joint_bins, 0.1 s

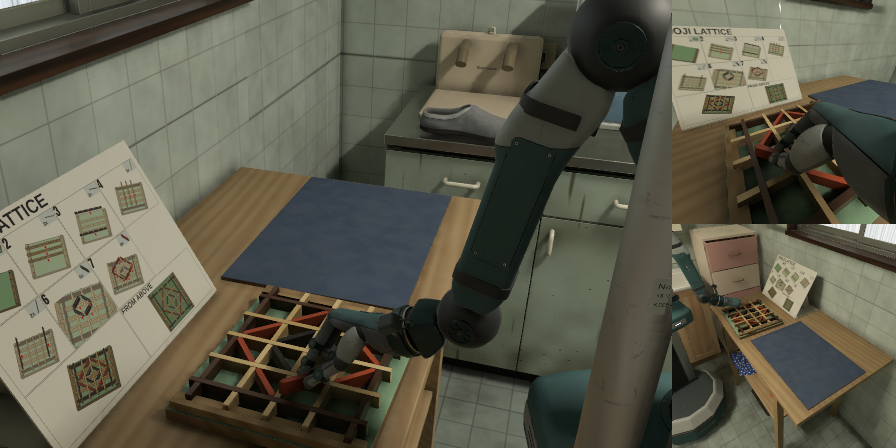R joints -71 26 142 -46 55, 188 472 65, -30 63 -71, 86 50 8, 0, tips 16 36 124, 17 54 126, 6 42 62. Torso joints 545. Base. Camera -541 377 662, 89 8 -45, 9 -100 1

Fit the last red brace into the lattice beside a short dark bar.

128 129 128 127 126 0 128 128 128 128 128 128 128 128 128 128 128 128 128
